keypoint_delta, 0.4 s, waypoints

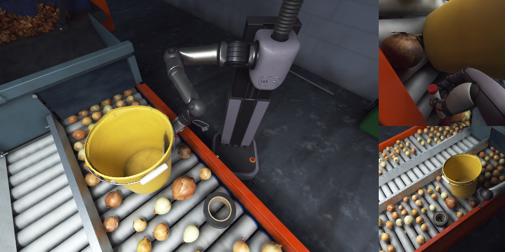R -92 660 464, -21 90 37, -80 5 -59, 11, tips 12 26 104, 18 49 106, 3 50 106, -10 41 101. Camera 1620, -2 79 61, 100 3 0

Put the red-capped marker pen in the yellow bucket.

R533346514518520445537518455t502520493i499485494m500494497r500500501
